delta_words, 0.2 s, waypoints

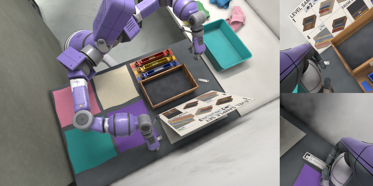R 112 931 0, 1 100 -1, 44 -2 -90, 5, tips 18 32 107, 18 60 108, 7 44 65, -10 41 58. L 368 801 526, 5 100 3, -41 0 91, 14, tips 17 -26 106, 17 -67 108, 6 -44 74, -10 -40 66. Base. Camera 933, 4 95 32, 100 -4 0

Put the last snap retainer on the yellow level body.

R up 10 close 5t500503498i501496498m500501499r500500500 L right 0 open 1t500500500i500499500m500500499r500500500
